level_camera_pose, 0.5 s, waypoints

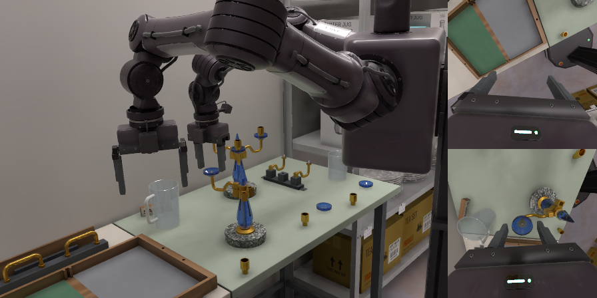R -59 431 1206, 3 100 -2, 82 -3 -57, 62. L -157 332 840, 0 100 0, 98 0 18, 110. Base. Camera 638, -2 30 95, 100 6 0
R485608552503600498582497443062 L461583460500600500598500518110 B500500500

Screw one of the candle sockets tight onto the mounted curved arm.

R496599566504600498583496444062 L474604470500600500573500569045
